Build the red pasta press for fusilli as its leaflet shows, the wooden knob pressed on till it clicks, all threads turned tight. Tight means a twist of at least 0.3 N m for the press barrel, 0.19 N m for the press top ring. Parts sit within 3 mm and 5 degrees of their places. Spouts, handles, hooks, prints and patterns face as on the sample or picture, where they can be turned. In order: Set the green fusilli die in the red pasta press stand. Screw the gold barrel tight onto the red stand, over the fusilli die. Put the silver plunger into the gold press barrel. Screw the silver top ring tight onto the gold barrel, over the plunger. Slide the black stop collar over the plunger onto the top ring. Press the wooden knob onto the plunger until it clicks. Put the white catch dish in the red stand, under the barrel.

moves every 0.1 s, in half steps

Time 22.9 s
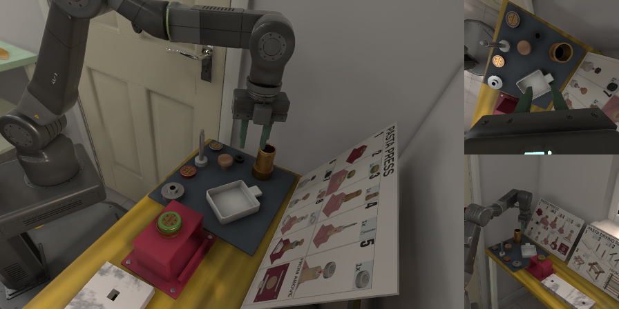C538 R520587369500600501600500506030e431521397

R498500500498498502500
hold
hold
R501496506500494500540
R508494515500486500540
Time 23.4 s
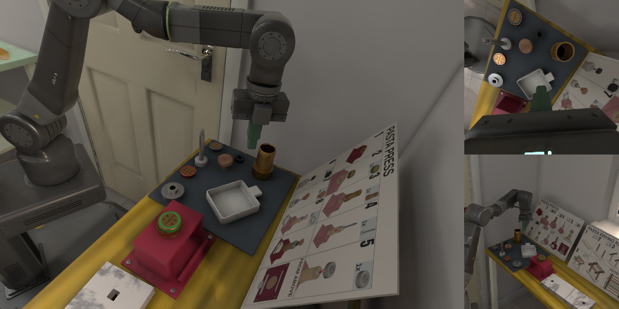C538 R520587369500600500600500509000e432521397

R519492527500476500540
R526490536500468500540
R529488540500462498540
R529490542500462498540
R529494540500462500532
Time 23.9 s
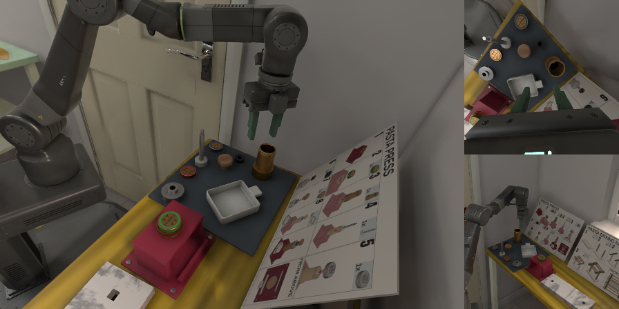C538 R527585379500600500593500538054e437524401

R529504540500460500500
R526520536500460500500
R520532529500464500500
R512536518500472498500
R503536506500480498500
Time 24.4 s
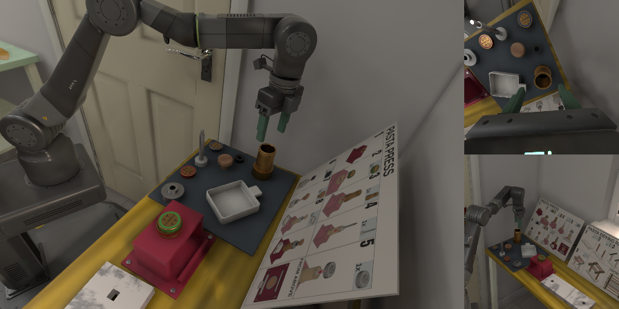C538 R534591387500600500575500567068e443529404

R498530502500488500500
R498524500500496500500
R498512502
hold
hold
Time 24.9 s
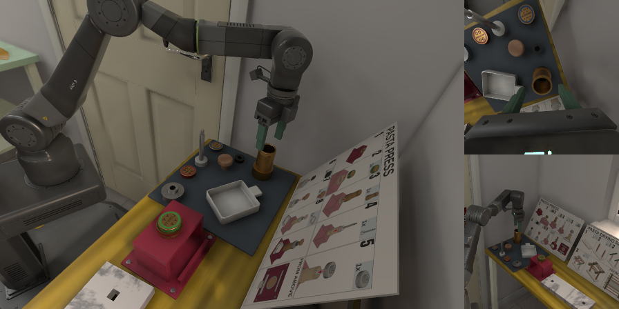C538 R534597387500600500571500570068e443529404

hold
R498512500
R498528500
R498546502
R498554502
R498546502
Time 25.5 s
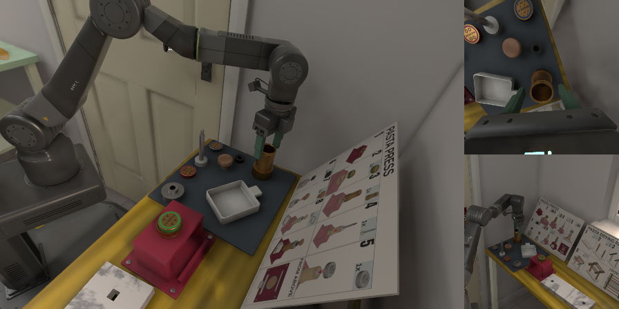C538 R534606387500600500571500570068e445530404

R496530499
R496512499
R498502500
hold
R498498500502500500460
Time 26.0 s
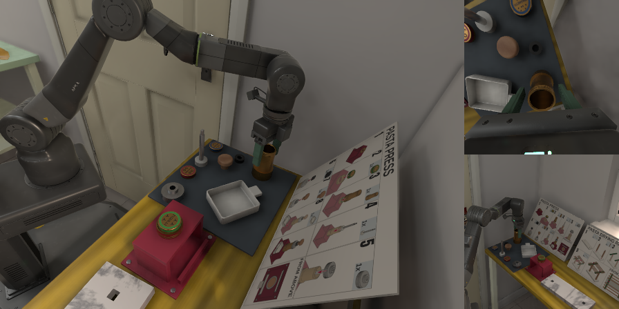C538 R534610387500600500571500570068e445531404

R498498500502500500460
R498498500500500500460
hold
R496498501500500498460
R496498501500500498490
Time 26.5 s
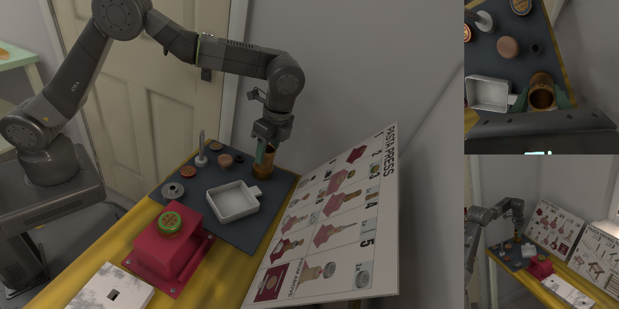C538 R534610387500600500571500570046e445531404

R498488502500500500490
R498472502500500500490
R491450493
R479432477500498500500
R463422457500496500500
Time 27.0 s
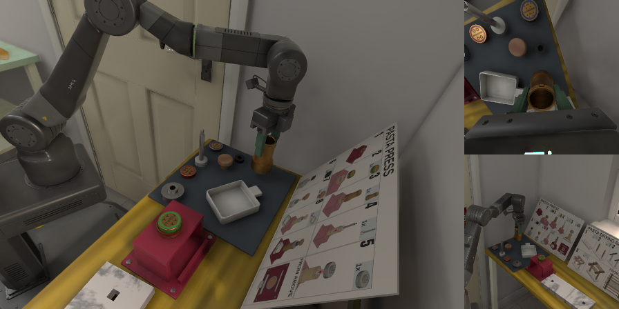C538 R532600384500600500570500571047e442529403

R447428441500494500500
R437436429
R435442425500498500500
R433446423500498500500
R431450423
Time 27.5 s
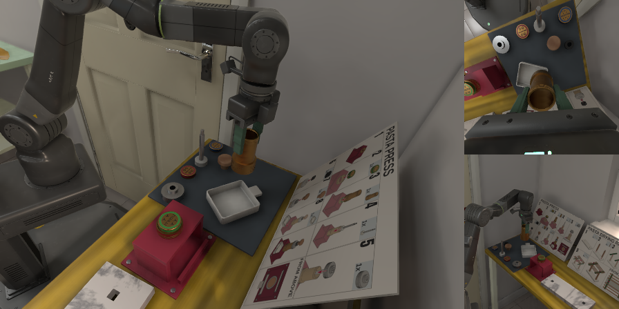C538 R515585364500600501568500573047e429519396

R430454420
R430456420
R432458421
R430460420
R428464420498502500500
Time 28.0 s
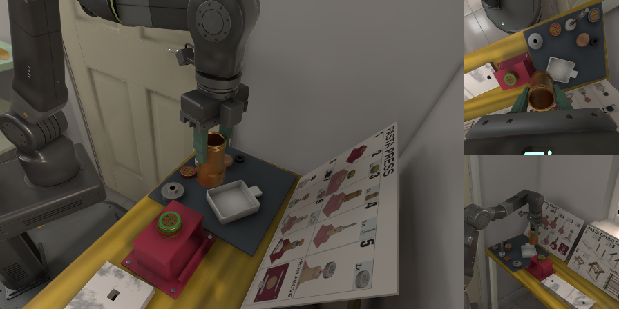C538 R496575342500600501568500573047e417513389

R428468418498504500500
R433476423500504500500
R438490430500504500500
R454504450
R477516477
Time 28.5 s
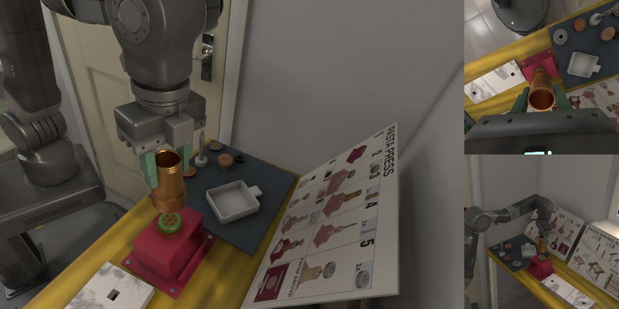C538 R481573325500600500570500571047e409511384

R495516495
R500506502
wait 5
R500496502
hold
R499496504
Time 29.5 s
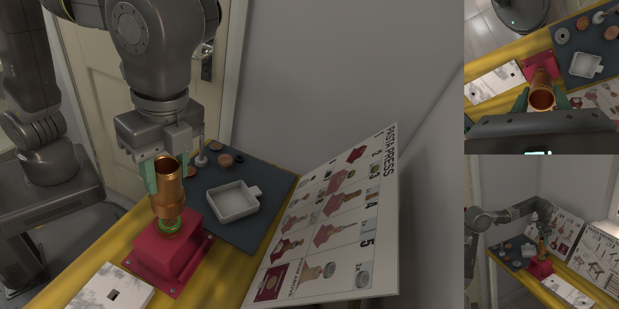C538 R481575324500600500570500571047e410511383

hold
R498496502
R498498500
R498508500
R498520502
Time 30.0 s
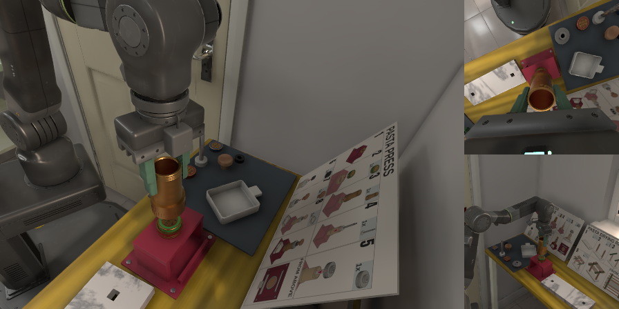C538 R481576325500600500570500571047e410511383

R498534502
R498542502
R498536502
R498526502
R498518502
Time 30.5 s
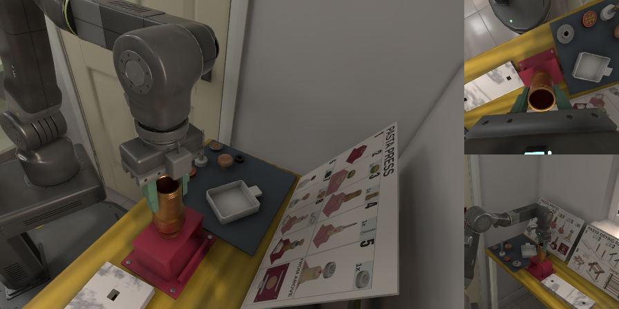C538 R481586325500600500570500571047e410512383

R500514502
R500512502
R500510502500506500500
R500504502502544500500
R499502504502586500500
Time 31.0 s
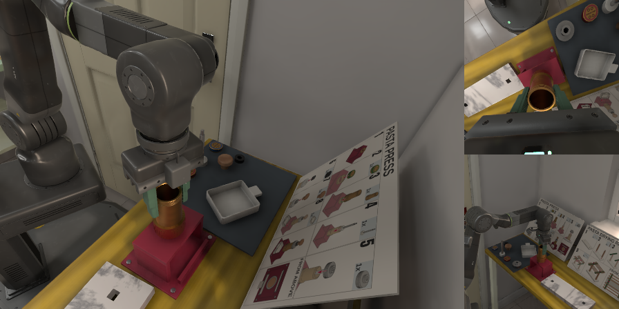C538 R481590324500600500579500561047e411512382

R499502504500606500500
R499502504500610500500
R499502504500610500500
R499502504500610500500
R499502504500610500500
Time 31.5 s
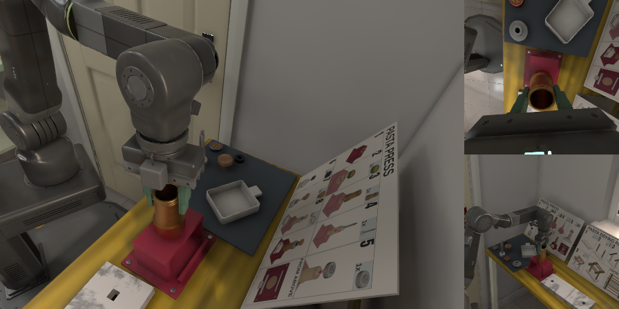C538 R481590324500600500594500466047e411512382

R499502504500610500500
R499502504500612500500
R499500504500612500500
R499500504500610500500
R501500504500610500500
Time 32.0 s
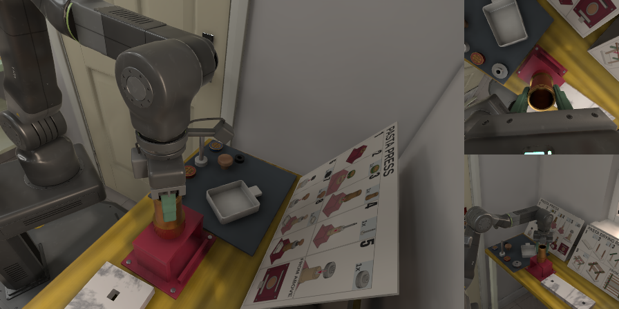C538 R481590324500600500519500402047e411512382

R502500502500610500500
R500500502500610500500
R500500502500610500500
R500500502500610500500
R500500502500610500500
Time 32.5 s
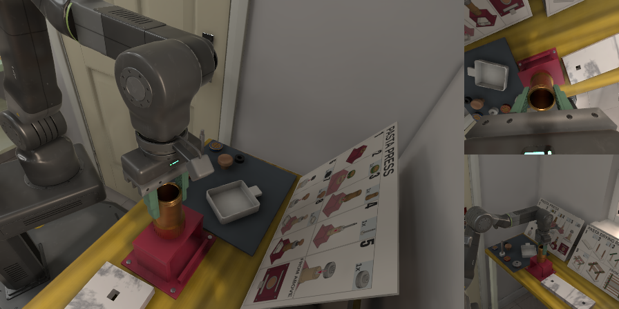C538 R481590324500600500425500433047e411512382

R500500502500610500500
R500500502500610500500
R500500502500608500500
R500498502500608500500
R500498502500610500500
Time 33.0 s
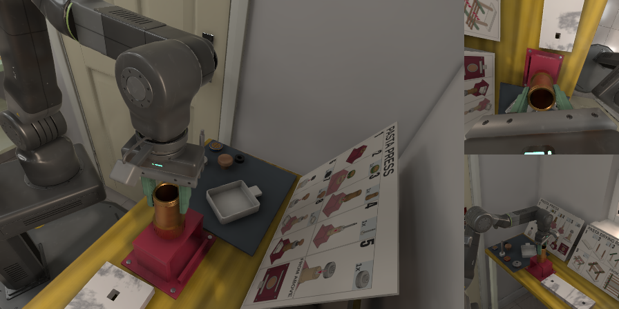C538 R481590324500600500404500529047e411512383

R500498502502610500500
R500498502502610500500
R500498502502610500500
R500498502502610500500
R500498502502608500500
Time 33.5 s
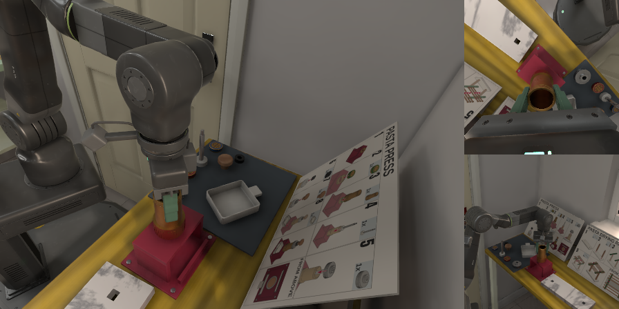C538 R481590324500600500476500597047e411512383

R498498504502602500500
R498498504502564500500
R499498504502522500500
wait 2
R499500504502500500510
R499500504502500500509
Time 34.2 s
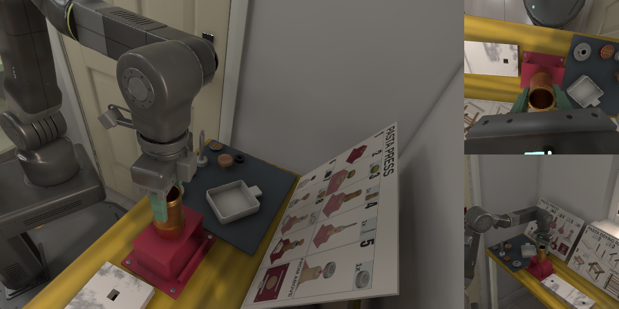C538 R481590324500600500525500597047e411512382

hold
hold
R498500502
hold
R498498502500474500500
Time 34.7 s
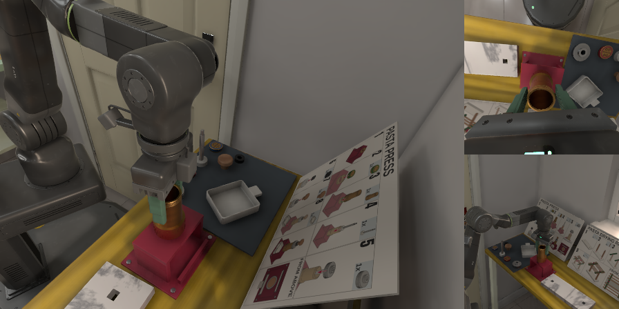C538 R481591325500600500523500597056e411512382

R500498502500430500500
R500498502500400500500
R498500502500390500500
R498500502500388498500
R498498500500388498500
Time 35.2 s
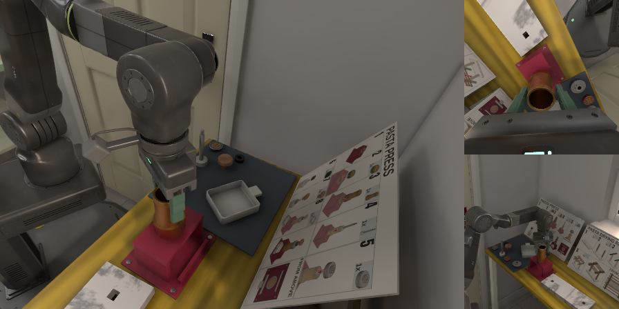C538 R481591325500600500434500575056e411512382

R498498500500390500500
R500498502500390500500
R500500502500388500500
R498500502500388500500
R498498502500388500500
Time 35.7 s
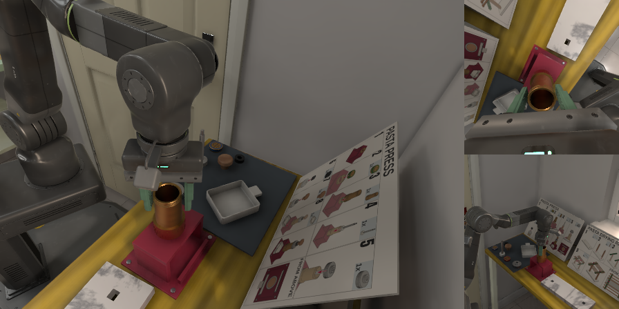C538 R481591325500600500402500481056e411512382

R500498502500388500500
R500498502500390500500
R498500502500390500500
R498498502500388500500
R498498500500388500500
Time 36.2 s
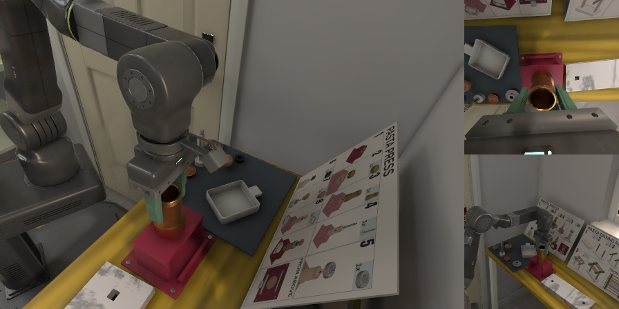C538 R481590325500600500467500405056e411512382

R500498500500388498500
R500500502500388498500
R498500502500390500500
R498498502498390500500
R500498502500388500500
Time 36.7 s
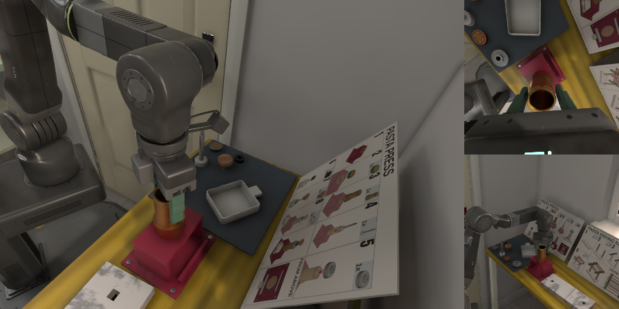C538 R481590325500600500565500424056e411512382

R500498502500388500500
R500500500500414500500
R498498502500458500500
hold
hold
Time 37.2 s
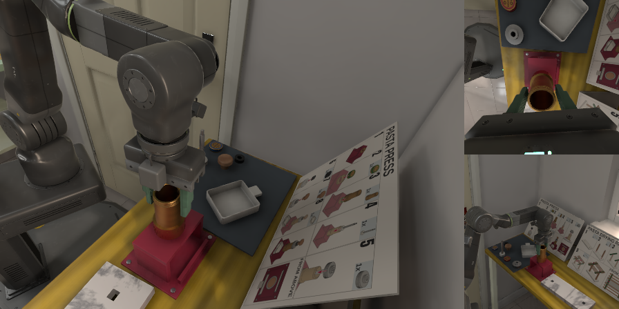C538 R481590325500600501594501465056e411512382

R498500502500500498460
R498500500500500500460
R498498500500502500460
hold
R500498502
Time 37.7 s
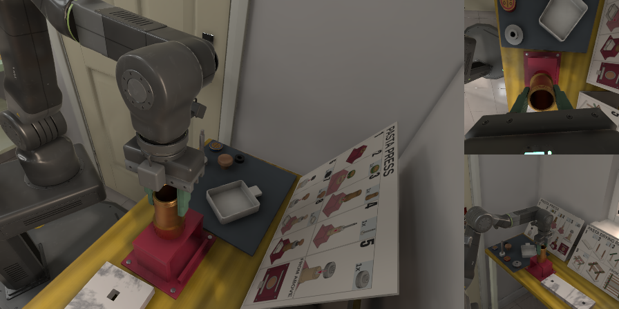C538 R481591324500600501594500465047e411512382

R500498502498500500490
R500498502498524500490
R500498502500568500490
R500500502500600500500
R500500502500610500500
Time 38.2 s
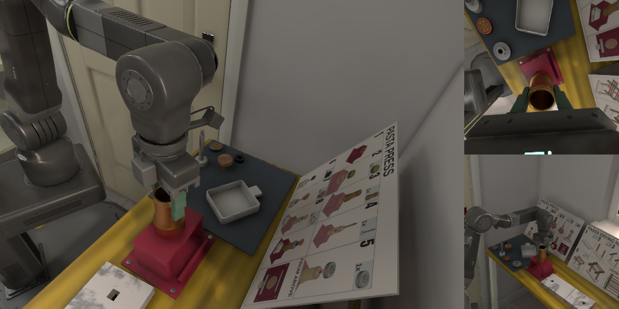C538 R481591324500600501562500421047e411512382

R500500502500612500500
R500500502500612502500
R498500502500612502500
R498500502500610502500
R498500504500610502500
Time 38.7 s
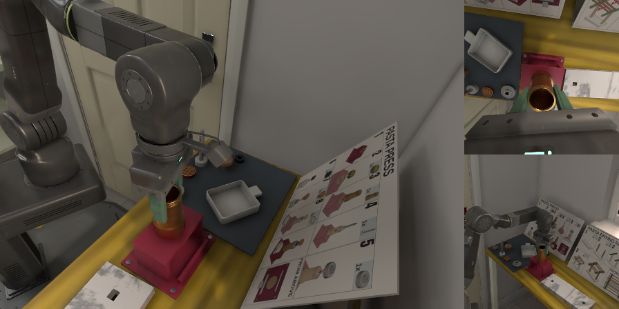C538 R481591324501600500463500407047e411512382

R498500504500612502500
R499500504500612502500
R499500504502612502500
R499500504502612502500
R499500504502610500500
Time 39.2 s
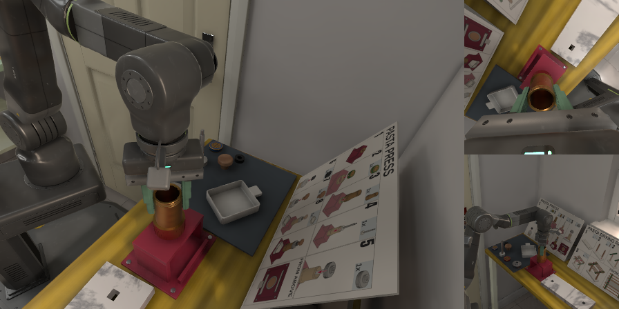C538 R481591324500600500401500486047e411512382

R499500504502610500500
R499500504502612500500
R499500504502612500500
R499500504502610500500
R499500504502610500500
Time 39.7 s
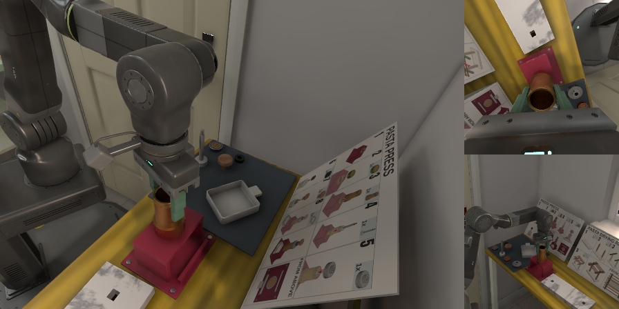C538 R481591324500600499438500578047e411512382

R499500504502612500500
R499500504502612500500
R501500504502612498500
R501500504502586498500
R501500504500542498500
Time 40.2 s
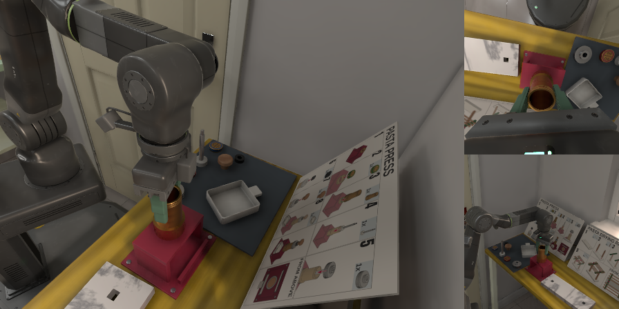C538 R481591324499600500523500597047e411512382

hold
hold
R500498502500498498510
R500498502500498498509
hold
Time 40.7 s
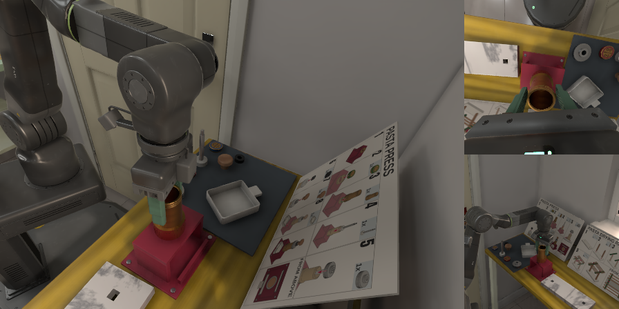C538 R481591325500600500525500597057e411512382

hold
R500500502500492500500
R500500502500454500500
R500500502500414500500
R498498502500394500500
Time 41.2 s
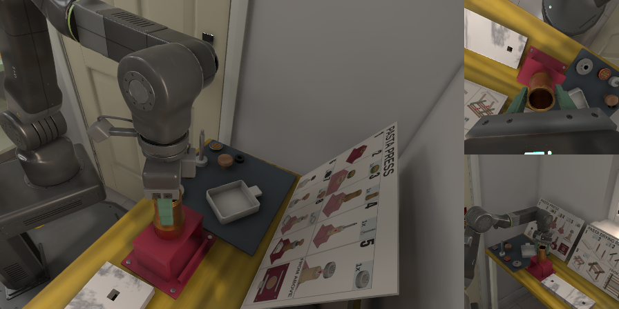C538 R481591325500600500481500598056e411512382

R498498502500390500500
R498498502500390500500
R500500500500390500500
R500500500500390500500
R500500502500390500500
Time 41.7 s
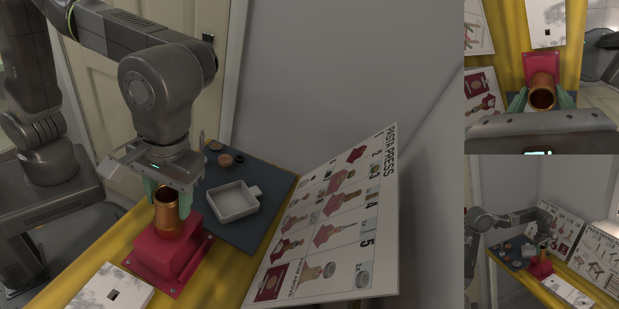C538 R481591324500600500406500534056e411512382

R498498502500392500500
R498498502500392500500
R498498502500390500500
R500500502500390500500
R500500502500390500500
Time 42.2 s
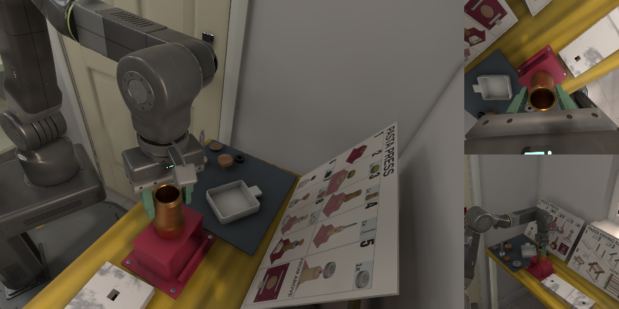C538 R481591325500600500422500437056e411512382

R498500502500390500500
R498498502500390500500
R498498500500390500500
R500500500500390500500
R500500502500390500500
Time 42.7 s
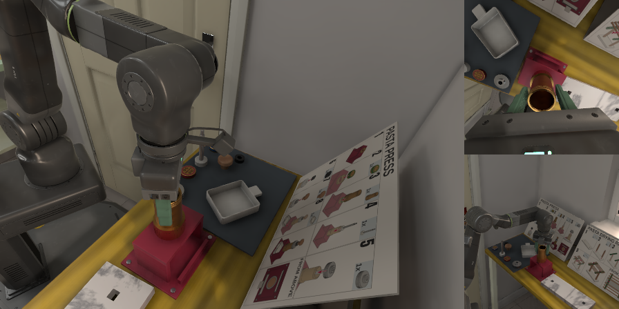C538 R481591324500600500514500401056e411512382

R500498502500390500500
R498498502500390500500
R498500502500390500500
R498500502500390500500
R500498500500390498500
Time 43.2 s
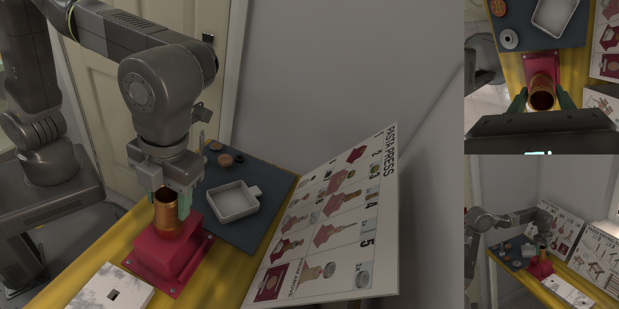C538 R481591325500600501592501462056e412512382

R500498500500390498500
R498498502498392500500
R498500502498392500500
R500498502500390500500
R500500502500396500500
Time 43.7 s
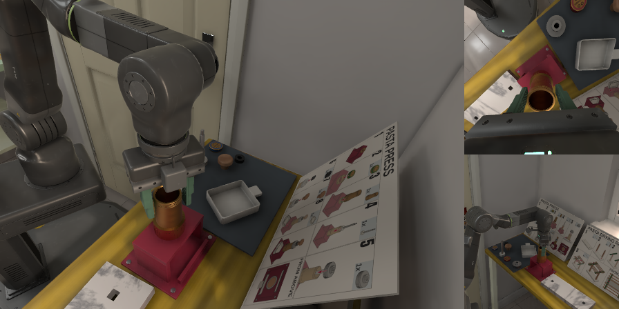C538 R481591325500600500581500559056e412512382

R498500502500436500500
R498498502500478500500
hold
R500498502500500498460
R498500502500500500460
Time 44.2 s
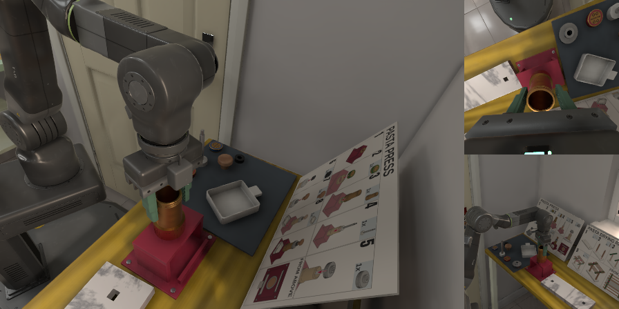C538 R481591325500600500568500573056e411512382

R498500500500500500460
hold
hold
R499498504500500500460
R499498504500500500490
R499498504500500500490
R500498502500500500490
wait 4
R499498504500544500500
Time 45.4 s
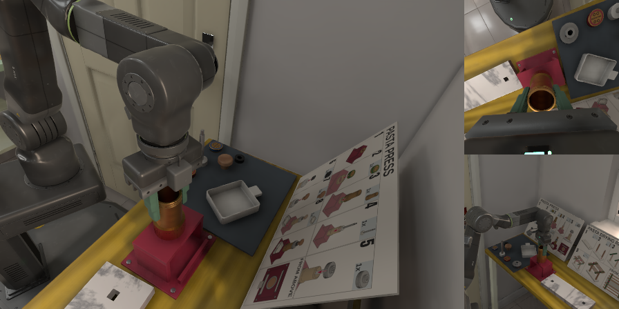C538 R481592324500600500568500573046e412512382

R499498504500588500500
R499498504500602500500
R499498504500604500500
R499498504500604500500
R499498504500604500500
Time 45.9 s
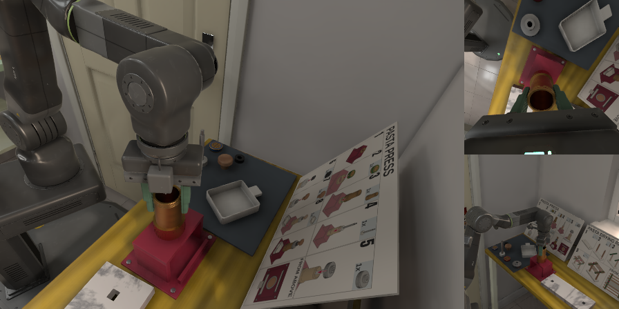C538 R481592324500600500600500493046e411512382

R499498504500606500500
R499498504500606500500
R499498504500604500500
R499498504500604500500
R499498504500604500500
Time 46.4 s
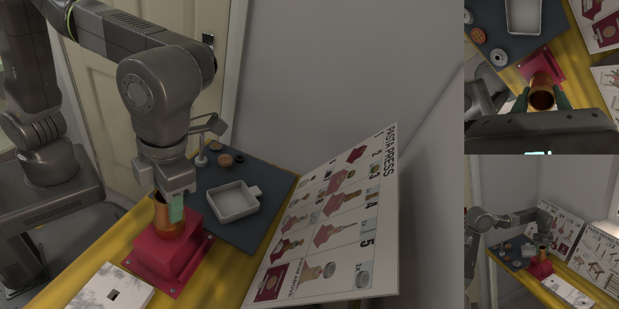C538 R481592324500600500550500413046e411512382

R499498504500604500500
R499498504500606500500
R499498504500606500500
R500498502500604500500
R500498502500604500500
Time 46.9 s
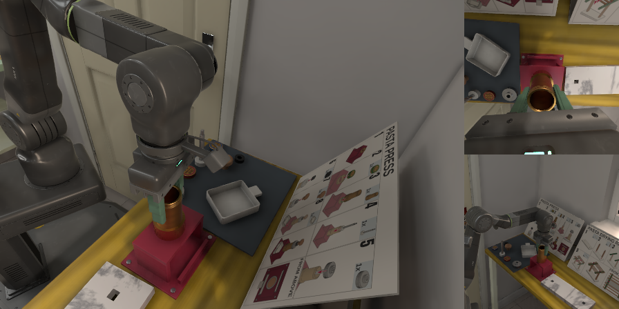C538 R481592324500600500457500410046e411512382

R500498502500604500500
R499498504500606500500
R499498504500606500500
R499498504500610500500
R500498502500614500500
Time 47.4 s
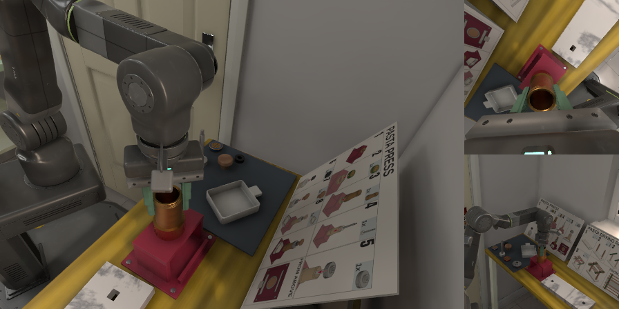C538 R481592324500600500402500481046e411512382

R499498504500614500500
R499500504500614500500
R499500504500606500500
R500498502500572500500
R500498502500530500500
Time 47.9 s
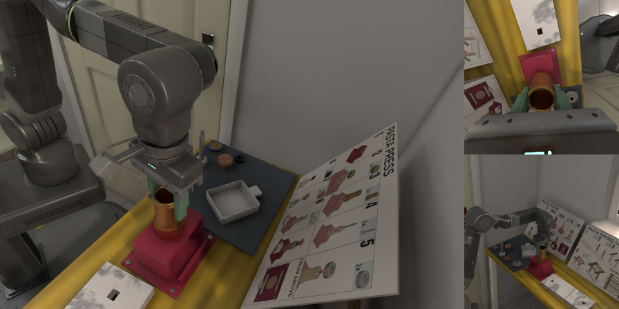C538 R481592325500600500420500560047e412512382

hold
hold
R498498502500510500514
hold
hold
hold
